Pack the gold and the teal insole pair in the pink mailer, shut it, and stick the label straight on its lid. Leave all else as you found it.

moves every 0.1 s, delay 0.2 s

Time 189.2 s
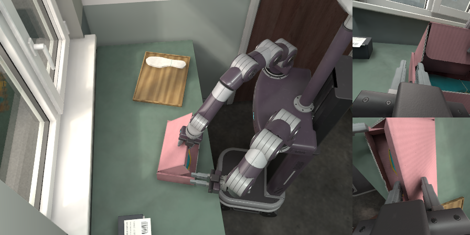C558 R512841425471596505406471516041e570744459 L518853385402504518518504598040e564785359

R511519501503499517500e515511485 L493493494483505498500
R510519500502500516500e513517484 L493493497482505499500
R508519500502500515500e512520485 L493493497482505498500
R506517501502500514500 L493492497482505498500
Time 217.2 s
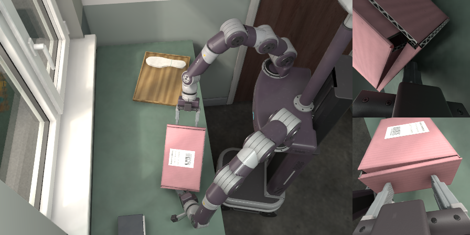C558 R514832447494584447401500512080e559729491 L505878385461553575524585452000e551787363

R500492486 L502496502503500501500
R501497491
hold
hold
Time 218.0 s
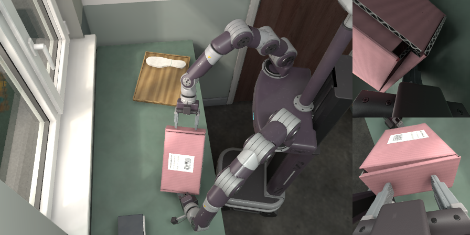C558 R513824439494585448401500512080e563726487 L505879383460551576523586454000e552789362

R499489476502500500500 L501495499504500501500
R499489473502500500500 L500495498503500501500
R500491474502500500500 L501495498503500501500
R500495479 L500495498503500501500
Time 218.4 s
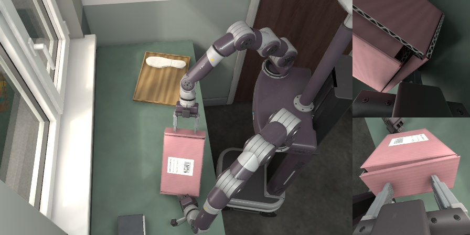C558 R512819431494586450401500512080e564726483 L504878381460548578522587457000e553791361

R500498484501500500500 L500494500
R501501491 L500495502502500500500
hold
hold
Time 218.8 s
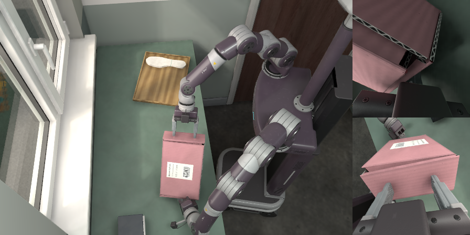C558 R511815423495587451401500512080e565726479 L504879379459546579521589458000e554794361

hold
R503506500
R504508503 L502495505
R504509508 L502495506
R504511512500500500500 L502494508500500499500
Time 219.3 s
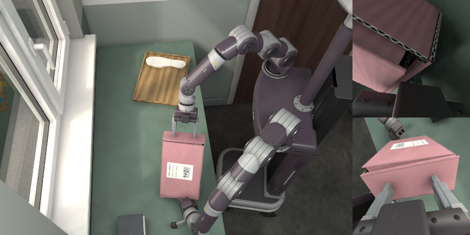C558 R511815424495587451401500512080e565726480 L504879379459546579521589459000e554794361

R505514516499501500500 L502494509
R505516519 L502495509500501499500
R505518521499500500500 L502495510499501499500
R505521523 L502495510499500499500
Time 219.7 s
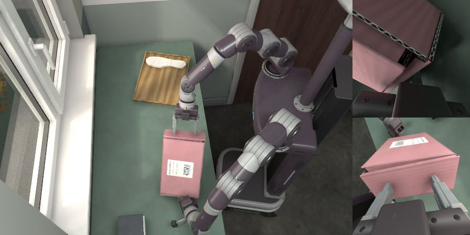C558 R512818429494586450401500512080e565725482 L504878381459548578522588457000e554792361

R506523525499500500500 L502496510500500499500
R506525525498500500500 L502496510499501499500
R506528526498500500500 L502496510499501499500
R506530526498500500500 L502496510499500499500
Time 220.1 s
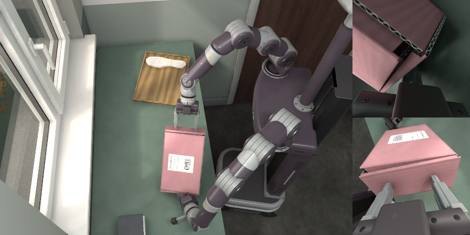C558 R513826441494585448401500512080e561727488 L505879384461551576523586454000e552788363

R506531524498500500500 L503496509500500499500
R505532522498500500500 L503496509500500499500
R505533521498500500500 L503497509500501498500
R504534519498500500500 L502497509499501498500
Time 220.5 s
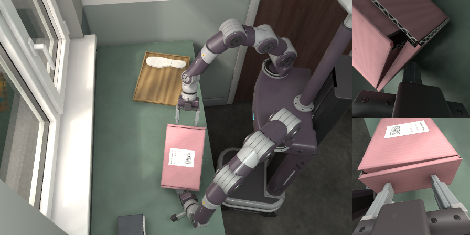C558 R515836451493583445401500512080e557732493 L505879385461555574524584451000e551785364

R504534516498500500500 L502498509499501499500
R504533513497500500500 L503498509500500499500
R504531511 L503498509500500499500
R503529509498500501500 L503499509500501499500
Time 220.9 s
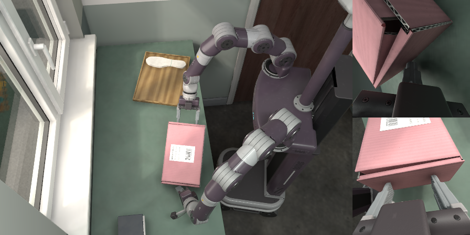C558 R516850460493582443401500512080e551742498 L505878387463558572526581448000e550783365

R502527506498500501500 L503500508500501499500
R502524504498500501500 L503500508500501498500
R502520503 L503500508499501498500
R501516501498500500500
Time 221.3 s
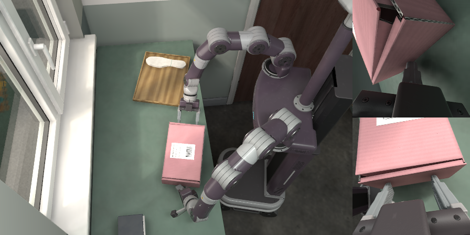C558 R517864466493580440401500512080e546756503 L505878388463561570527580446000e549780366

R501511499
R501506498 L502500507
R500502498
R500500498499500501500
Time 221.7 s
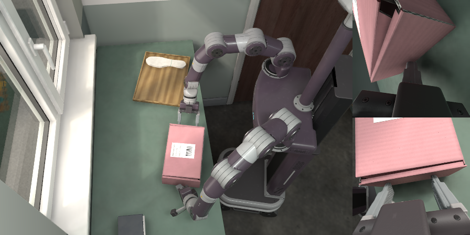C558 R517871467494579439401501512080e545760504 L505878389464562569528578445000e549780366

hold
hold
R501498501 L502500502
R502496504 L502499498
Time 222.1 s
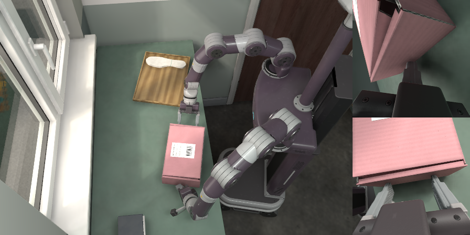C558 R517872467493579439401500512080e545761504 L505878389464562570528578445000e548780366

R503492506500500501500 L501498494
R504485507502500501500 L500494491
R506474504504500502500 L500486489
R507464499505500504500 L499477489
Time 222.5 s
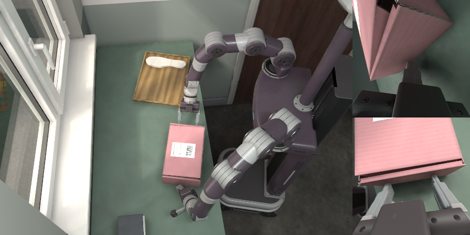C558 R517869469492579440401499512080e546757506 L505878387464562570528579445000e549780365

R507460490506500504500 L499472488
R505463481506500504500 L500472488
R501478468504500502500 L500478491
R497494459 L500486495
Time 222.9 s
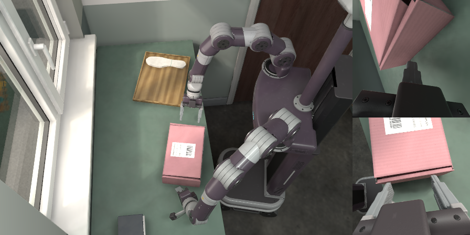C558 R520854467487583446401493513080e553740500 L505869382464562570528579445000e551772363

R496503463 L499493498
R497506473
R499508484
R500508491
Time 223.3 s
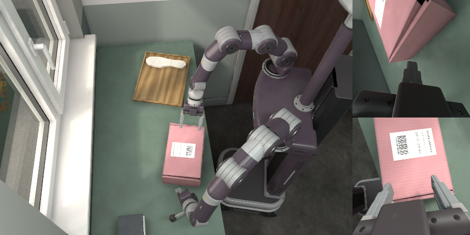C558 R519852452487585449401492512080e555740490 L504864379464562570528579445000e551769363

R501505497
R501501500500500501500
hold
hold
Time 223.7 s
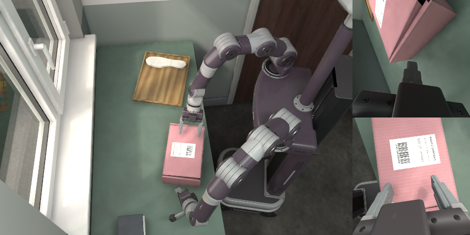C558 R518855447487585448401492512080e554744487 L504864379464562570528579445000e551769363

hold
R501501501
R501504501
R501505501
R501505500
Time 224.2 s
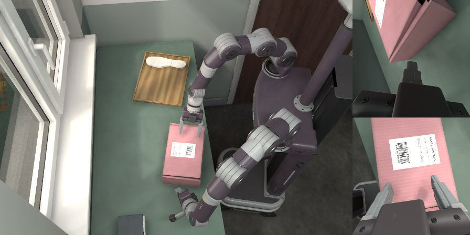C558 R518855447486585448401491512080e554744487 L504864379464562570528579445000e551769363

R501505500
R501506501
R501505501
R501505501
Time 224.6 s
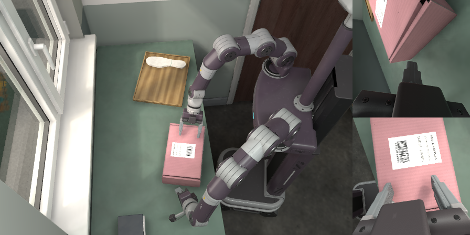C558 R518858447487585448401492512080e553746486 L504864379464562570528579445000e551769363

R501505501
R501505501
R501507501
R501508501
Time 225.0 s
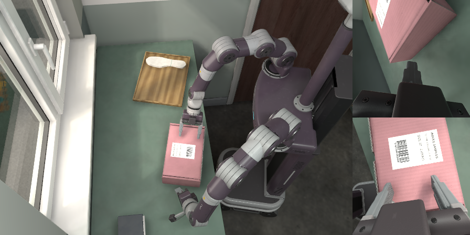C558 R518860447487584448401492512080e553748486 L504864379464562570528579445000e551769363

R501499501
hold
hold
R501500501500500501500
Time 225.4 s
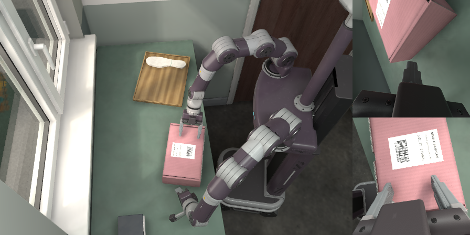C558 R518860447487585448401493512080e552748486 L504864379464562570528579445000e551769363

hold
hold
R501495501 L501495498
R501489501 L500489495
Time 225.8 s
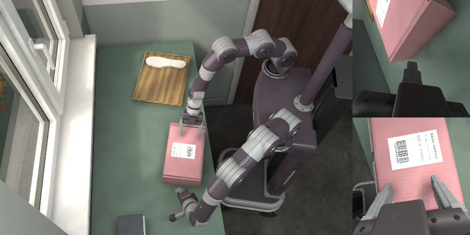C558 R518860447487584448401492512080e552748486 L504864379464562570528579445000e551769363

R501479503 L500480490
R502472509 L500472486500500500540
R504470520 L499469484500500500540
R505471530 L499470485500500500540
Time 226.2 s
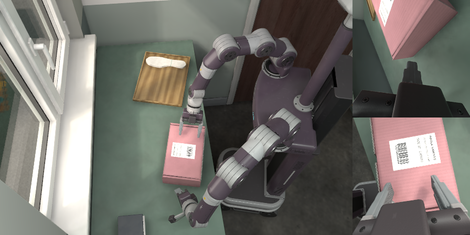C558 R518856447486584448401492512080e554744487 L504859377464562570528579445000e552766362

R504476532 L499478489500500500540
R504482529 L500486494500500500530
R504488521 L500492497
R503492513
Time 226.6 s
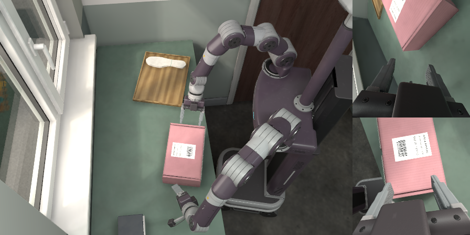C558 R519844458486584448401491512080e558733495 L503848370464562570528579445079e555759361

R502496506
hold
hold
hold
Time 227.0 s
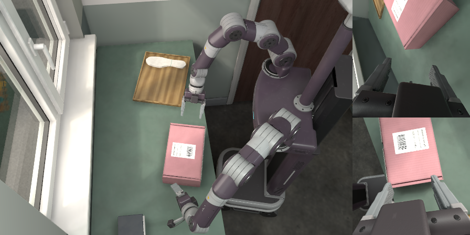C558 R520840464486585448401492512080e559730499 L503846369464562570528579445080e555758361

hold
hold
L501499501
hold
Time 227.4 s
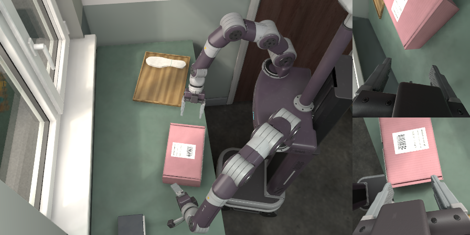C558 R520840464487585448401492512080e559730499 L503846369464562570528579445080e555758361

hold
hold
hold
hold
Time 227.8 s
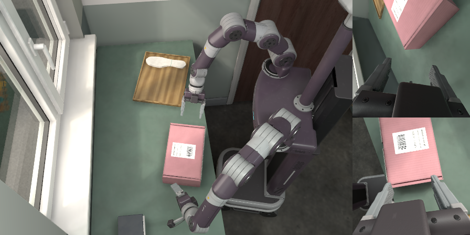C558 R520840464487585448401492512080e559730499 L503846369464562570528579445080e555758361

done
